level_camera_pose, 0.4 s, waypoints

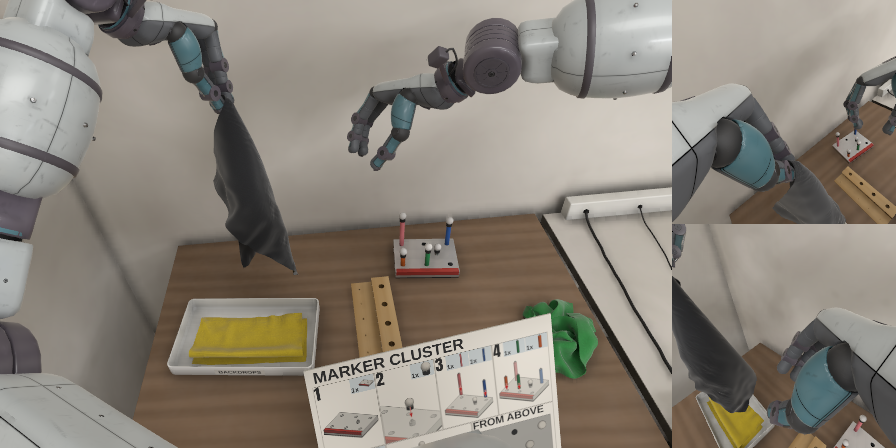R 27 469 713, -49 82 -30, -51 1 86, 40, tips 22 28 153, 30 88 155, 6 88 155. L -201 336 688, 27 96 -5, -28 3 -96, 0, tips 19 -46 154, 27 -63 155, 6 -58 153. Base. Camera 931, -4 66 75, 100 6 0
R507617428451582470449501586040t500500500i500500500m500500500 L450584422527596495472503404000t500500500i500500500m500500500 B500500500

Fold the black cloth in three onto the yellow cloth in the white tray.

R503620431446576464446501584038t500501500m500499500 L451585419518598496451506413000t504472490i502518493m501505497
